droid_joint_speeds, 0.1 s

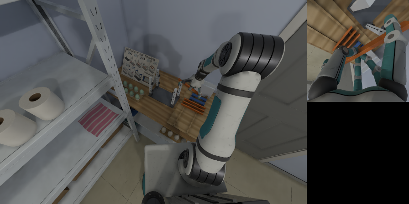R joints 18 27 109 9 32 20, 598 -149 269, 23 2 -97, 68 -72 15, 6, tips 0 -11 146, 92 -30 144, 6 9 146, -6 9 146, -91 -30 144. Torso joints 857. Base. Camera 13 181 952, 57 -3 -82, -6 -100 0

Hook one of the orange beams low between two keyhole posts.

[-0.52, 0.34, -0.79, -0.69, 0.65, 1.48, 0.97, 0.000, 0.000, 0.000, 0.000, 0.000, 0.000, 0.000, 0.000, 0.000, 0.000, 0.000, 0.000, 0.000, 0.000, 0.000, 0.000, 0.000, 0.000, 0.00]
